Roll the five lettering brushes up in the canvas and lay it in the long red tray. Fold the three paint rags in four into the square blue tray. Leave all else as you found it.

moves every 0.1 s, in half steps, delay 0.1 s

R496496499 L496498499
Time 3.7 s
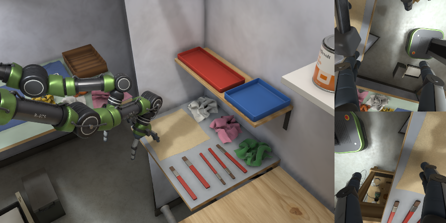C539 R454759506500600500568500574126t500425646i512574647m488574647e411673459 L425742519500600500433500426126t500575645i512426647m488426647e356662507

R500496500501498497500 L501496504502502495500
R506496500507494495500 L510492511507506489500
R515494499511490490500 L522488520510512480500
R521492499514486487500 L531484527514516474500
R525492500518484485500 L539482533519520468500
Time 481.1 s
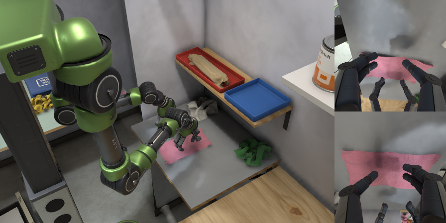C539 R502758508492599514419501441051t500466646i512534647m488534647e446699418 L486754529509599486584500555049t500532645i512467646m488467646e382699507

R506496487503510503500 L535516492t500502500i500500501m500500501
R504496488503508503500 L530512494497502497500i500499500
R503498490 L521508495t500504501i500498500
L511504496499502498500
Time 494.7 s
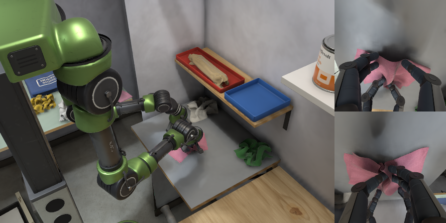C539 R503763508479592534414500449000t500489644i512504645m488505644e444700414 L494760526501600496585501553049t500534645i512467647m488468646e393699509

R499498498 L497498499505500502500
hold
hold
hold
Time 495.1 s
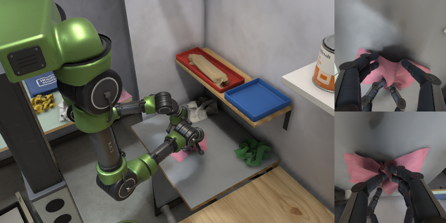C539 R503763508477590537414500449000t500489644i512504645m488505644e443700414 L494760526500600500585500553049t500534645i512467647m488468646e393699509

hold
L501504497
L503510497
L505514496
L505514496502500499500
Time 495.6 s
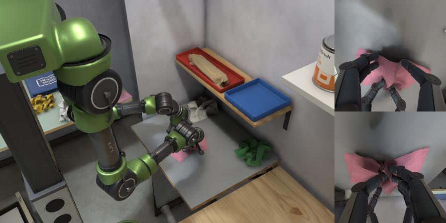C539 R503763508478590537414500449000t500489644i512504645m488505644e443700414 L495761526500600500585500553049t500534645i512467647m488468646e394699509

hold
hold
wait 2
L497500499t500496500i500505499m500505500
hold
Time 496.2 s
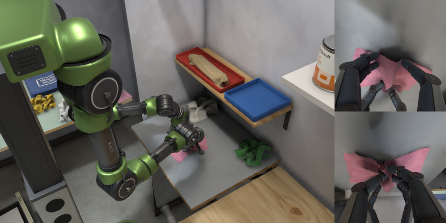C539 R503763508478590537414500449000t500489644i512504645m488505644e443700414 L495763525500600500585500553049t500534645i512467647m488468646e394699509

Lt500496500i500505500
Lt500496500i500504500m500505500
Lt500496500i500504500
Lt500496500i500504500m500504500
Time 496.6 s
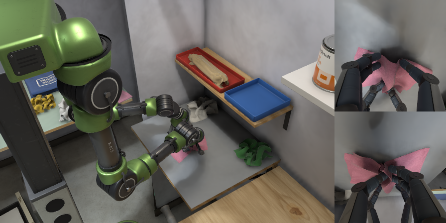C539 R503763508477590537414500449000t500489644i512504645m488505644e443700414 L495763525500600500585500553037t500528645i512474646m488474646e394699509

Lt500496500i500504500m500504500
Lt500496500i500504500m500504500
Lt500496500i500504500m500504500
Lt500496500i500504500m500504500
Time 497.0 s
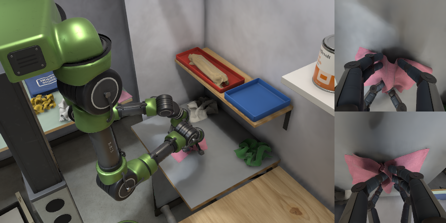C539 R503763508477590537414500449000t500489644i512504645m488505644e443700414 L495763525500600500585500553028t500524645i512478646m488478646e394699509

Lt500496500i500504500m500504500
Lt500496500i500504500m500504500
Lt500496500i500504500m500504500
Lt500496500i500504500m500504500
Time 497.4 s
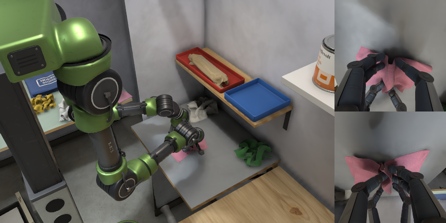C539 R503763508477590537414500449000t500489644i512504645m488504644e443700414 L495763525500600500585500553019t500519645i512482646m488483646e394699509

Lt500496500i500504500m500504500
Lt500496500i500504500m500504500
Rm500495498 Lt500496500i500504500m500504500
Lt500496500i500504500m500505500
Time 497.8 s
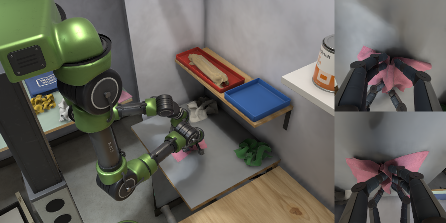C539 R503763508477590537414500449000t500490644i512504645m488504644e443700414 L495763525500600500585500553010t500514645i512487646m488487646e394699509

Lt500496500i500504500m500505500
Lt500496500i500504500m500505500
Lt500496500i500504500m500505500
Lt500496500i500504500m500505500
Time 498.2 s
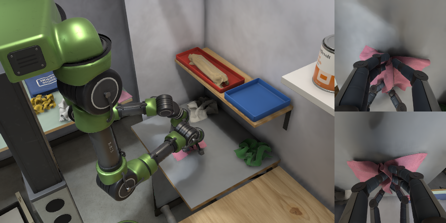C539 R503763508477590537414500449000t500490644i512504645m488504644e443700414 L495763525500600500585500553001t500510645i512492647m488492647e394699509

Lt500495500i500505500m500506500
Lt500494500i500506500m500507499
Lt500499499i500507499
Lt500495498i500504498m500506498
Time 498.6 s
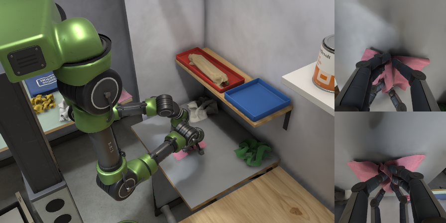C539 R503763508477590537414500449000t500490644i512504645m488504644e443700414 L495763525500600500585500553000t500510647i512493648m488493649e394699509

Lt500488495i500508496m500510496
Lt500482492i500512494m500514493
Lt500479489i500515492m500517491
Li500515493
Lt500479490
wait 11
R498488501 L497488499497500499500
R500476500497500499500 L497474499497500497500
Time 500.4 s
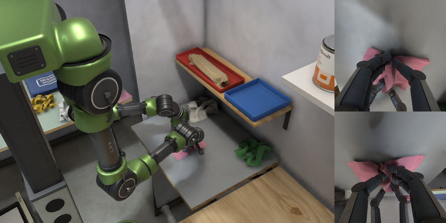C539 R503763508477590537414500449000t500490644i512504645m488504644e443700414 L495763525500600500585500553000t500509647i512494648m488494648e394699509

R500458500495500498500 L496458499494502496500
R502448499492500496500 L494448500492502496500
R502440499492500494500 L493442498492502496500
R502438499492500494500 L493440498492502496500
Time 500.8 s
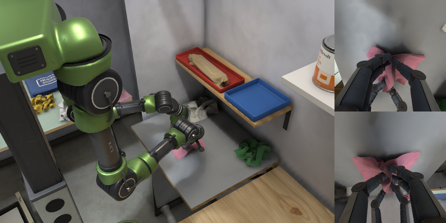C539 R503757508479591535414500449000t500490644i512504645m488504644e443700414 L495756525502600497585500552000t500509647i512494647m488494648e392699509

R502436499492502494500 L495438498492502494500
R504438499492502494500 L497438497492502494500
R503438497492502494500 L497438497491502493500
R502438495492502494500 L499440496491502493500
